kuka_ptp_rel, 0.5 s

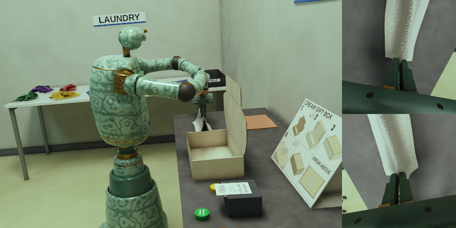R joints 87 24 -85 99 119 -114 23, 460 -76 106, -1 -1 -100, 100 -2 -1, 4. L joints 97 29 -97 103 119 -99 13, 458 102 107, -1 0 -100, -100 1 0, 4. Torso joints 337. Base. Camera 269 -1857 638, 1 96 -27, 100 -3 -8

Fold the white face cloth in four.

R: PTP_REL {A1 3.79, A2 -2.44, A3 1.39, A4 -8.83, A5 4.47, A6 -2.80, A7 -4.79}
R: GRIP(0.0)
L: PTP_REL {A1 2.85, A2 -2.88, A3 1.69, A4 -9.39, A5 5.60, A6 -3.81, A7 -5.03}
L: GRIP(0.0)
